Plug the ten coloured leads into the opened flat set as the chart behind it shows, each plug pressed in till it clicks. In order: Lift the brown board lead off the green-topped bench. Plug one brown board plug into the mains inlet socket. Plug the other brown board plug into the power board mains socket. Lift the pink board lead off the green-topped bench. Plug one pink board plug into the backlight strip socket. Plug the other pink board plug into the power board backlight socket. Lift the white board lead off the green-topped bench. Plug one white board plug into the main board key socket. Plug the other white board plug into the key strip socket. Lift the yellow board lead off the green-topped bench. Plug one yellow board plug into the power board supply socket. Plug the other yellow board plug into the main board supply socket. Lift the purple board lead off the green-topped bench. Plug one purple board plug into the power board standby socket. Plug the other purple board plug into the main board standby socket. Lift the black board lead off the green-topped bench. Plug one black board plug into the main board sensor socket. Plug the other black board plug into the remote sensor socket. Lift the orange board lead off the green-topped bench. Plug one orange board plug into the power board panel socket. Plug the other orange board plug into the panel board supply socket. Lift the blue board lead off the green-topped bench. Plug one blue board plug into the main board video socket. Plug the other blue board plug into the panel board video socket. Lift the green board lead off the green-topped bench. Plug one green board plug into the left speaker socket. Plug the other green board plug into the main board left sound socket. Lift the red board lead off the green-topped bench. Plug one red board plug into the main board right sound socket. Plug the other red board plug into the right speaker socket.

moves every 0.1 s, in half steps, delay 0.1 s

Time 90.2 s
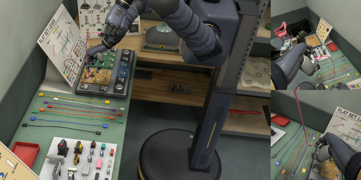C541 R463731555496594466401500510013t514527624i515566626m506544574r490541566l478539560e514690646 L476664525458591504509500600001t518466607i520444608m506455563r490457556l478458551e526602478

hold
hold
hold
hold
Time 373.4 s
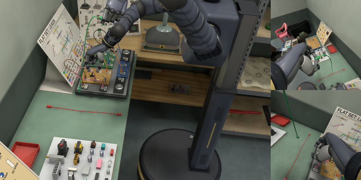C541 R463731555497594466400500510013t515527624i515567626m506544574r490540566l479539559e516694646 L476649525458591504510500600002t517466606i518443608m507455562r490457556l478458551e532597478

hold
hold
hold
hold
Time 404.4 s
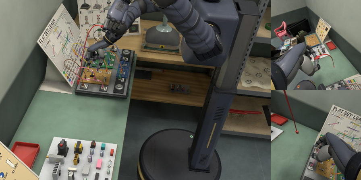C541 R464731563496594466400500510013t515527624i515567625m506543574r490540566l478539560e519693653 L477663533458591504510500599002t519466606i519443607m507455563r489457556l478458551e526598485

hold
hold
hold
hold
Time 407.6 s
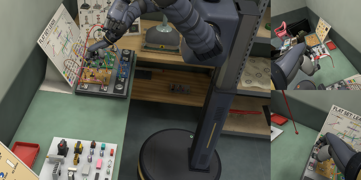C541 R464731563496594466400500510013t515527624i515567625m506543574r490540566l478539560e519693653 L477663533458591504510500599002t519466606i519443607m507455563r489457556l478458551e526598485

hold
hold
Lt499495498
hold
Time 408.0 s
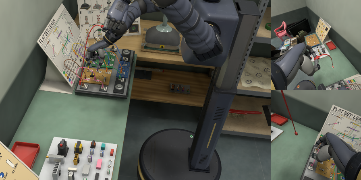C541 R464731563496594466400500510013t515527624i515567625m506543574r490540566l478539560e519693653 L477663533458591504510500599002t518466606i519443607m507455563r489457556l478458551e526598485

hold
hold
hold
hold
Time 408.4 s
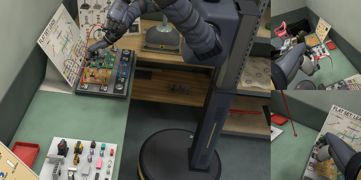C541 R464731563496594466400500510013t515527624i515567625m506543574r490540566l478539560e519693653 L477663533458591504510500599002t518466606i519443607m507455563r489457556l478458551e526598485

hold
hold
hold
hold
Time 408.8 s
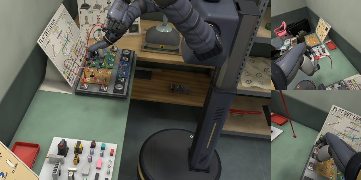C541 R464731563496594466400500510013t515527624i515567625m506543574r490540566l478539560e519693653 L477663533458591504510500599002t518466606i519443607m507455563r489457556l478458551e526598485

hold
hold
hold
hold
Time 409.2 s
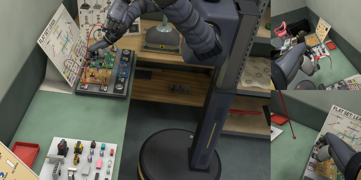C541 R464731563496594466400500510013t515527624i515567625m506543574r490540566l478539560e519693653 L477663533458591504510500599002t518466606i519443607m507455563r489457556l478458551e526598485

hold
hold
hold
hold
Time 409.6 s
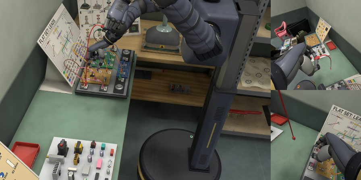C541 R464731563496594466400500510013t515527624i515567625m506543574r490540566l478539560e519693653 L477663533458591504510500599002t518466606i519443607m507455563r489457556l478458551e526598485

hold
hold
hold
hold
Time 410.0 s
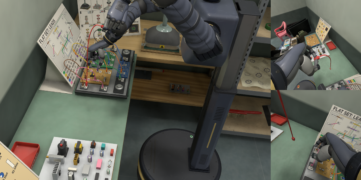C541 R464731563496594466400500510013t515527624i515567625m506543574r490540566l478539560e519693653 L477663533458591504510500599002t518466606i519443607m507455563r489457556l478458551e526598485

hold
hold
hold
hold
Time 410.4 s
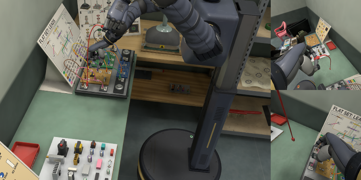C541 R464731563496594466400500510013t515527624i515567625m506543574r490540566l478539560e519693653 L477663533458591504510500599002t518466606i519443607m507455563r489457556l478458551e526598485

hold
hold
hold
hold
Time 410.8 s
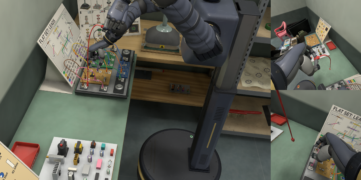C541 R464731563496594466400500510013t515527624i515567625m506543574r490540566l478539560e519693653 L477663533458591504510500599002t518466606i519443607m507455563r489457556l478458551e526598485

hold
hold
R498502486500502500500
R495504470500504500500
R490508450500506500500
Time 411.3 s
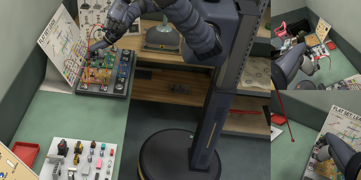C541 R464731561496594466401500511013t515527624i515567625m506543574r490540566l478539560e517693649 L477663533458591504510500599002t518466606i519443607m507455563r489457556l478458551e526598485

R485512433501510501500
R485514420501510501500
R485512417503508500500e481500410
R487506431e486494427
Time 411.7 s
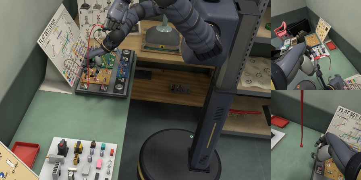C541 R460734546494594467401500517013t515527624i515567625m506543574r490540566l478539560e513695632 L477663533458591504510500599002t518466606i519443607m507455563r489457556l478458551e526598485

R491500451e491494451
R496498474499502501500
R498498489
hold
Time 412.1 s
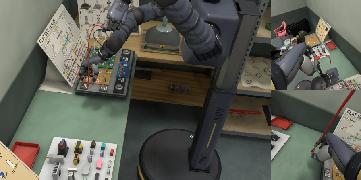C541 R458734536493594468402499519013t515527624i515567625m506543574r490540566l478539560e512694624 L477663533458591504510500599002t518466606i519443607m507455563r489457556l478458551e526598485

hold
L500500500
hold
R500500500500498500500t500504500i500496500
R503500500501494501500i500495500
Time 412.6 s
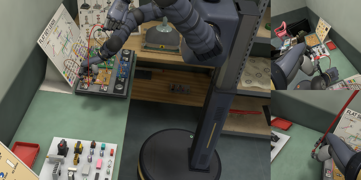C541 R458734536493594467402499519013t515527624i515567625m506543574r490540566l478539560e512694624 L477663533458591504510500599002t518466606i519443607m507455563r489457556l478458551e526598485

R506500500503490503500t499504500i500495500
R506500500t499504500i500495500
Ri501495500
Rt500504500i500494500
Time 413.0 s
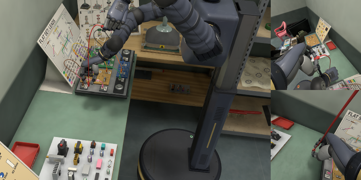C541 R459735536493595468401498514004t515533624i516560626m506543574r490540566l478539560e512694625 L477663533458591504510500599002t518466606i519443607m507455563r489457556l478458551e526598485

Rt500504500i500494500
Rt500504500i500494500
Rt500501500i500497499
Rt501505498i501493497m500500499r500500499l500500499
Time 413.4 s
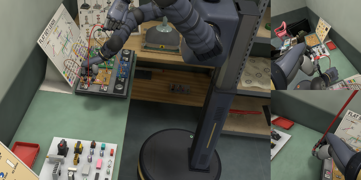C541 R459735536493595468401498514000t515535625i516555627m506543574r490540566l478539560e512694625 L477663533458591504510500599002t518466606i519443607m507455563r489457556l478458551e526598485

Rt502510497i502490496m500500497r500500497l501500497
Rt502512496i502489496
Rt501512496i502488495m500500497r500500497l501501497
R505496509m500500497r500500497l501501497 L500504506500502500500
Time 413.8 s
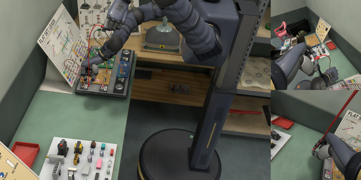C541 R459735536493595468401498514000t515536624i516554626m506543571r490540563l479539557e512694625 L477663533458591504510500599002t518466606i519443607m507455563r489457556l478458551e526598485

R510490526i502488496m500500497r500500497 L502510517503510500500
R517484549m500500497r500500497l500500498 L501520534504520499500
R524476572e509492573 L502530550506530495500
R532470592m500500497r500501497l500500498e516488593 L501536564507538493500
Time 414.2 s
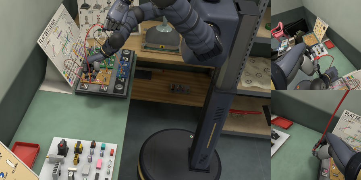C541 R462732544493595468401498514000t515536624i516554626m506543568r490540560l479540554e513694636 L477666538460591511520498598002t518466606i519443607m507455563r489457556l478458551e524600486

R535466605e525486606 L500542572509544495500
R539468613m500500497l500501498e535484608 L500546575510546496500
R540470614e545480610 L500546575512546495500
R539474615499500499500m500501498r500501499l500501499e556478608 L499546576510546493500
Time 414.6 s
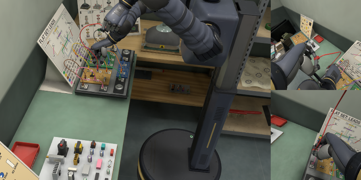C541 R470725567493594468401497514000t515536624i516554626m506544564r490541557l479540552e521690659 L478675554470591528550490586002t518466606i519443607m507455563r489457556l478458551e518605489

R538482617e569478607 L499546576510548493500
R535490619e581476602 L499548576510546493500
R535494619r499502499l500501500e591468598 L497552575509544495500
R535496619e601462592 L494558575510540496500
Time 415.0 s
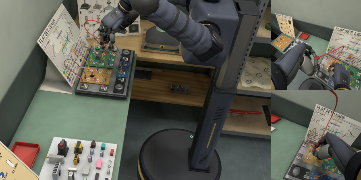C541 R478722592493594468401498514000t515536624i516554626m506545563r490542556l478541551e539685682 L478686572487590542576482563002t518466606i519443607m507455563r489457556l478458551e510613493

R535498619499502499500e610456584 L495566572510534496500
R535500619 L492574569507530496500
R533500618 L491580567506526497500
R528510618 L491582567506524497500
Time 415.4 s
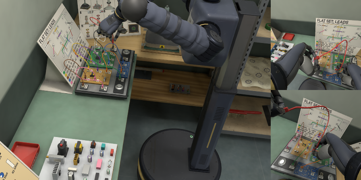C541 R485721618493594467401498515000t515536624i516554626m506545563r490543556l478542551e564675698 L477701588502588548588476541002t518466606i519443607m507455563r489457556l478458551e502625502

R522522615 L489582566506522497500e473560551
R513538607 L488584564506522497500e479562554
R502554598 L489584566506524497500e480572550
R489572577 L490576560504520499500e482582537
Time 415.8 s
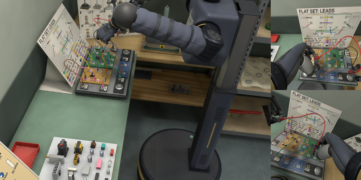C541 R489728642493594467401498515000t515536624i516554626m506545563r490543556l478542551e581666703 L476719603513586550593473524002t518466606i519443607m507455563r489457556l478458551e497639513

R474586552 L491558543504514499500e487572525
R468598524 L493538528503510500500e495544515
R465606499 L495520515e498524510
R471598486 L500510506501502499500e498514504
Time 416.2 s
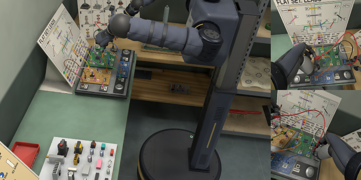C541 R484747652494594467401499515000t515536624i516554626m506545563r490543556l478542551e575674701 L475730612519585550595471513002t518466606i519443607m507455563r489457556l478458551e496650517

R487576485 L499502501e500500500
R498548491 Le500502503
R500524497
R499508496
